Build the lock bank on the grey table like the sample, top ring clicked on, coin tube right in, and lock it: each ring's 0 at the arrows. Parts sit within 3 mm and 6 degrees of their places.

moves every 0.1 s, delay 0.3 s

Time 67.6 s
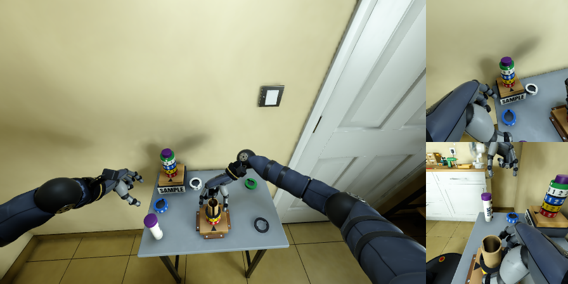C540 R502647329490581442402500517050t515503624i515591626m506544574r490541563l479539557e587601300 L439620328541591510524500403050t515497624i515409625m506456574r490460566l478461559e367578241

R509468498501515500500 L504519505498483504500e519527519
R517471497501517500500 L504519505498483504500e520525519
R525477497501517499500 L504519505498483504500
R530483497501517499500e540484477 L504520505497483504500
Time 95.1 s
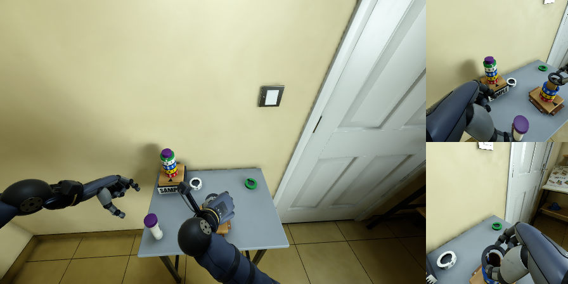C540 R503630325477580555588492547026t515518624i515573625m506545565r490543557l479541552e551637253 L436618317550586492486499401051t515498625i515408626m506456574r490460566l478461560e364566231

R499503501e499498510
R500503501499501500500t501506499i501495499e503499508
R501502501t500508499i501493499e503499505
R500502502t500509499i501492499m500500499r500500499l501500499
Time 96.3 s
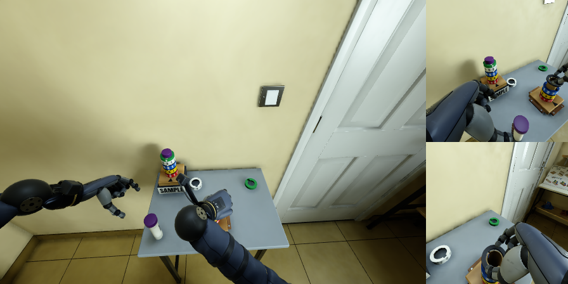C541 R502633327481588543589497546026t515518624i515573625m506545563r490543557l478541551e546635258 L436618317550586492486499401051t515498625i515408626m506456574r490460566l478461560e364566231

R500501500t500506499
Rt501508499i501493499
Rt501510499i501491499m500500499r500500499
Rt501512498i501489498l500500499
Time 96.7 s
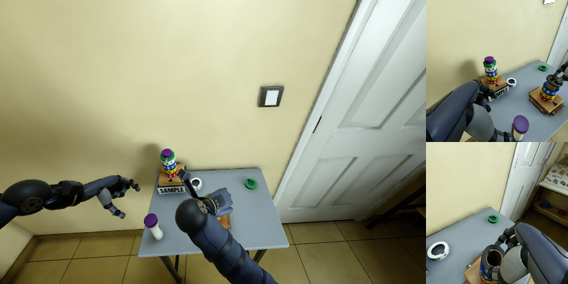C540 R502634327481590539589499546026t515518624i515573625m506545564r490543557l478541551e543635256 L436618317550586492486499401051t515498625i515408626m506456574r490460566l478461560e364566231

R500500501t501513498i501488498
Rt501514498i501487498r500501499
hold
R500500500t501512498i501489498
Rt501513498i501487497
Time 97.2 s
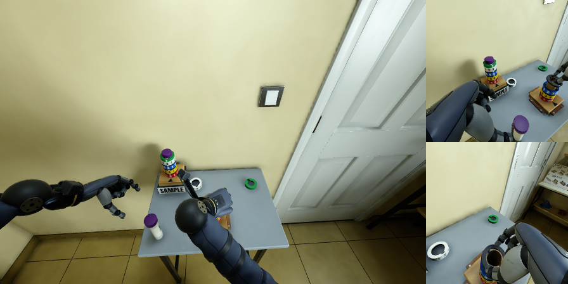C540 R502634327481590539589499546026t515518624i516573625m506545563r490542556l478541551e543635257 L436618317550586492486499401051t515498625i515408626m506456574r490460566l478461560e364566231

R500500500500499500500t500507499i500493498m500501499
R500500500500496500500t500505499i500495499m500501500e506501503
R500500501500492500500m500500501r500499501l501500501e514501508
R501499501500494500500m500499502
Rr500499501
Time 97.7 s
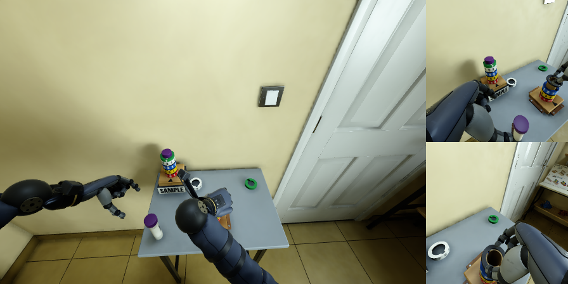C540 R502634327480590538588499547026t515518624i515573625m506545563r490543556l478541551e543635256 L436618317550586492486499401051t515498625i515408626m506456574r490460566l478461560e364566231

R500500500
Rt501507499i501494499
R500500500499500500500t501509499i501491499m500500499
R500500500497500499500t500510498i501490498r499501499e494499499
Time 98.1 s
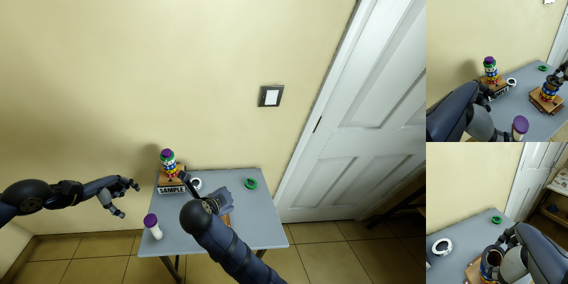C541 R502633327478590537585499553026t515518624i515573625m506544565r490542557l478541552e547635258 L436618317550586492486499401051t515498625i515408626m506456574r490460566l478461560e363566231

R500500501496500497500t500512498i501488498l500500499e486499496
R499501501497500497500t500507499i501493499m500501499
R499501500498500499500t500505499i500495499
R500501500m500500501r500500501l500500501
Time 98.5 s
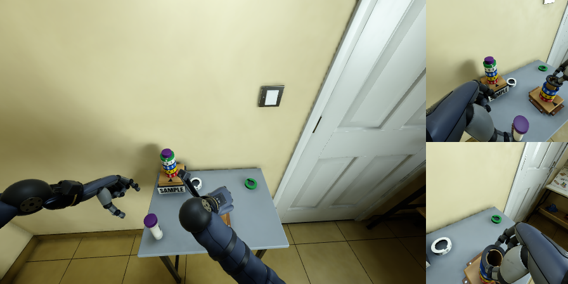C541 R502634327479592534585499553026t515518624i515573625m506544564r490543557l478541552e545635258 L436618317550586492486499401051t515498625i515408626m506456574r490460566l478461560e363566231

R500502500
R500502500i501495499l501500501
Rt500507499i501494499
Rt501508499i501492499
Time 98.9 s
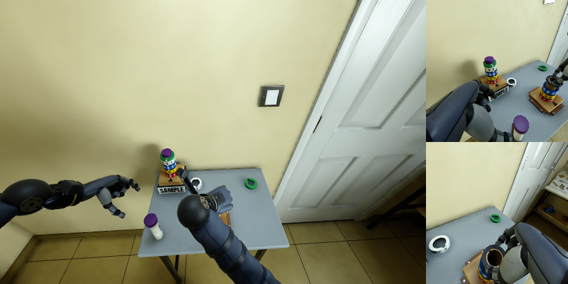C541 R502634327481593532585499553026t515518624i515573625m506545564r490543557l478541552e543635258 L436618317550586492486499401051t515498625i515408626m506456574r490460566l478461560e364566231

Rt501510499i501490498m500500499r500500499l500500499
Rt501512499i501488498
R501503499505500503500t501513498i502487497e511503495
R502507498510500506500t500509499i501491499m500500499r500500499e524505491
R503510497513500508500t500505499i500495499e528506486
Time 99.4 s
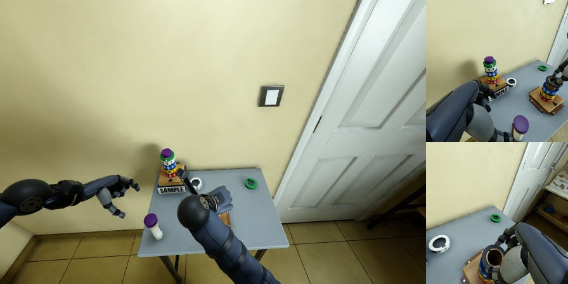C540 R502634327481593532585499553026t515518624i515574625m506545564r490543557l478541552e543635257 L436618317550586492486499401051t515498625i515408626m506456574r490460566l478461560e364566231

R502511497513500509500i500495499m500500501r500500501e526506482
R501511497510500507500l501500501
R501509498507500504500
R500507500504500502500
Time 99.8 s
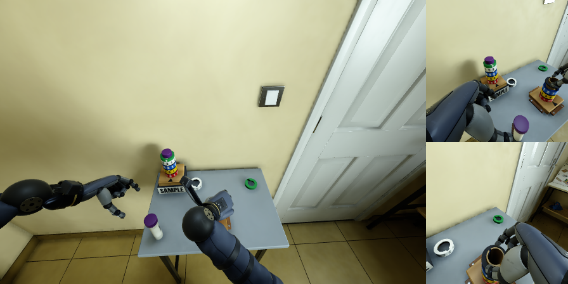C540 R502637327474586544585499553026t515518624i515573625m506545563r490543556l478541551e551637254 L436618317550586492486499401051t515498625i515408626m506456574r490460566l478461560e364566231

R500505500t501507499i501493499
R500503500t501508499i501492499r500500499
Rt501510498i501490498m500500499l500500499
Rt501511498i502489498
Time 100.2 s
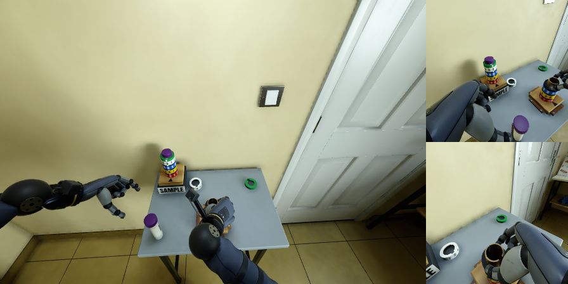C540 R502641326468579553585499553026t515518624i515574625m506545564r490543557l479541552e557638248 L436618317550586492486499401051t515498625i515408626m506456574r490460566l478461560e364566231

Rt500506499i501493499
Rt500505499i500495499
Rt500501500i500499500m500500502r500500501l500500501
Rt500492501i500509501m500499507r500500504l500499503
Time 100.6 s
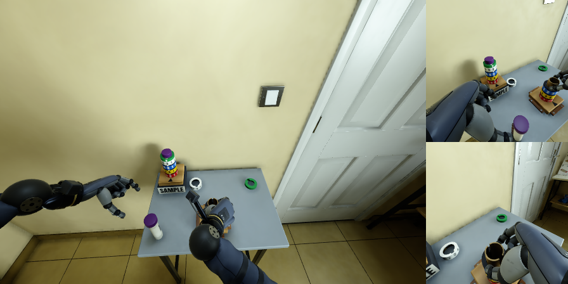C540 R502641326468578553585499553026t515519624i515574625m506545564r490543557l478541551e558638248 L436618317550586492486499401051t515498625i515408626m506456574r490460566l478461560e364566231

Rt500485500i500516500m500498508r500498508l500499505
Rt500485500i500516500m500500506
Rm500500505r500499504
Rr500500502l500500502
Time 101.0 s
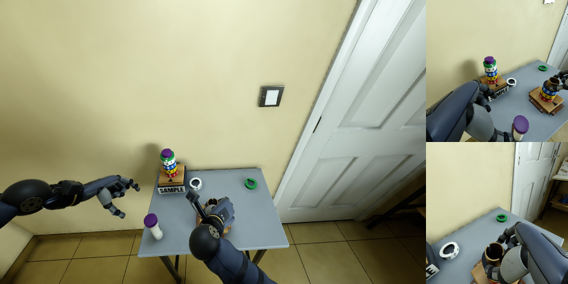C540 R502641326468578553585499553028t515517624i515576626m506544566r490542558l478541552e558638248 L436618317550586492486499401051t515498625i515408626m506456574r490460566l478461560e364566231

Rt500499500
hold
Rl501500501
R501500499
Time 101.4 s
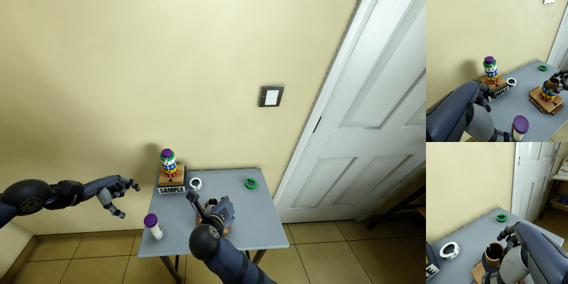C540 R502641326468578553585499553050t515503624i515591626m506543573r490541565l478540556e558638248 L436618317550586492486499401051t515498625i515408626m506456574r490460566l478461560e364566231

R502497498
R503494496l500499501
R504490493
R505487492500499500500
R500487503500494500500
R492489518499489499500
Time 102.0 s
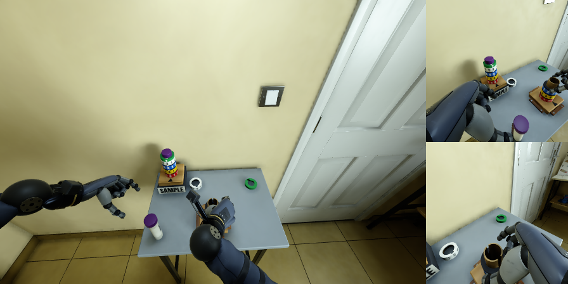C541 R503640325468578553585499553050t515502624i515591626m506543574r490541566l479540559e558638247 L436618317550586492486499401051t515498625i515408626m506456574r490460566l478461560e364566231

R488490527498486499500e501495528
R487490530498485499500e503493531
R487491530499484498500
R487493530499483499500
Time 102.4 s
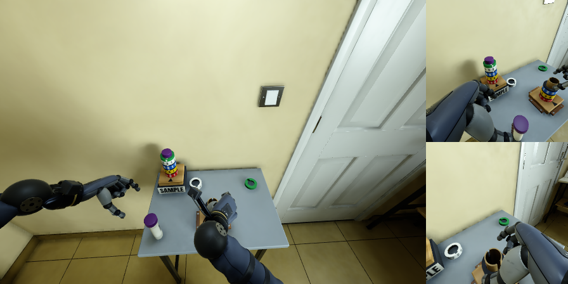C540 R502635327464579549580499560050t515502624i515591626m506543574r490541566l478539559e558638251 L436618317550586492486499401051t515498625i515408626m506456574r490460566l478461560e363566231

R487498529499483499500e514488533
R488503527499483498500e524482539
R489509526499483498500e525480535
R490515525499483499500e519484525
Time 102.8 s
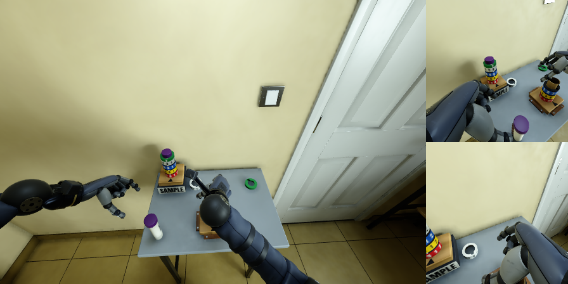C540 R496631340455581537563499578050t515502624i515591626m506543574r490541566l478539559e559634264 L436618317550586492486499401051t515498625i515408626m506456574r490460566l478461560e364566231

R490520524499483499500
R489524522499483498500
R489525522499483498500
R490526522500484498500
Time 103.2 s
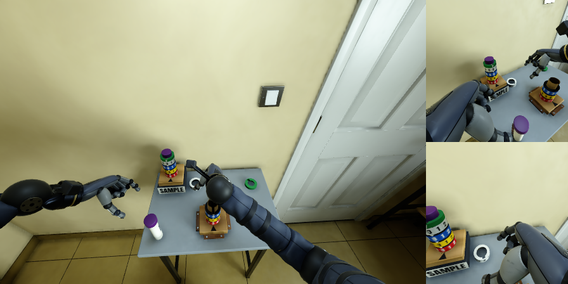C541 R490635351449583523541499591050t515502624i515591626m506543574r490541566l478539559e568627278 L436618317550586492486499401051t515498625i515408626m506456574r490460566l478461560e363566231

R490527522500484498500
R490526522500484498500
R491522519500486498500
R493517514500489499500
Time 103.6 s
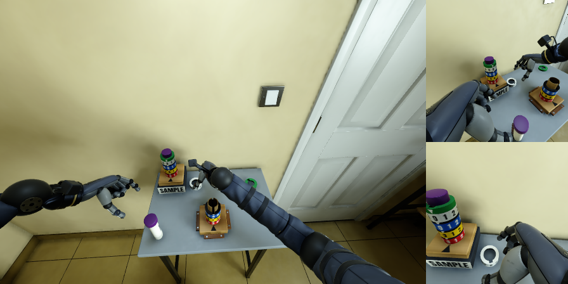C540 R485646361448585509516499599050t515502624i515591626m506543574r490541566l478539559e570622285 L436618317550586492486499401051t515498625i515408626m506456574r490460566l478461560e364566231

R496510507500494500500
R500504502
hold
hold
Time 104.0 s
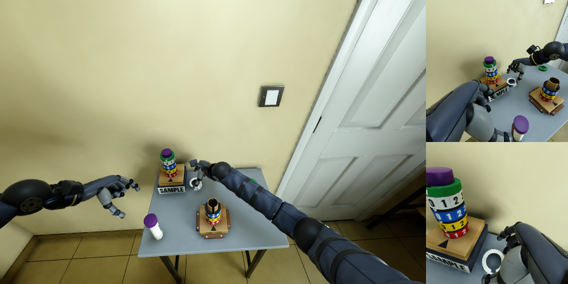C541 R481654368449586498497500600050t515502624i515591626m506543574r490541566l478539559e567617292 L436618317550586492486499401051t515498625i515408626m506456574r490460566l478461560e364566231

hold
hold
R500510500500499499500
R501520500e498501499
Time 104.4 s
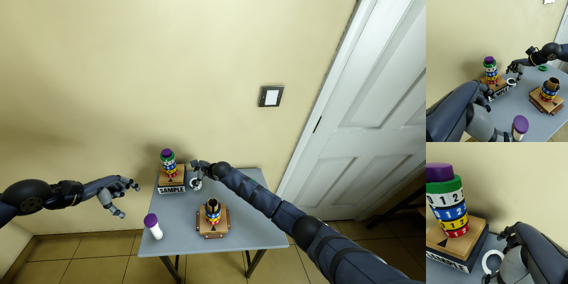C540 R480656369449586497493500600050t515502624i515591626m506543574r490541566l478539559e567617292 L436618317550586492486499401051t515498625i515408626m506456574r490460566l478461560e364566231

R501521500e498502498
R500517500e497503498
R500512500e497502498
R500507500
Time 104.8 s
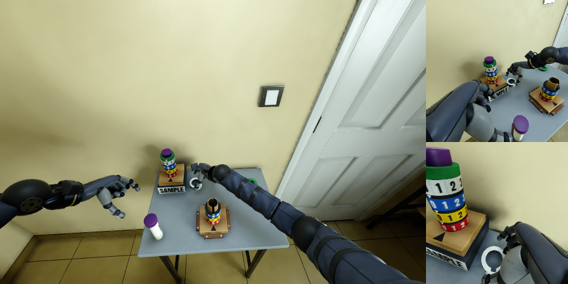C540 R481661369450587496492500600050t515502624i515591626m506543574r490541566l478539559e566617292 L436618317550586492486499401051t515498625i515408626m506456574r490460566l478461560e364566231

R500503500
hold
hold
Rt500508500i500493500
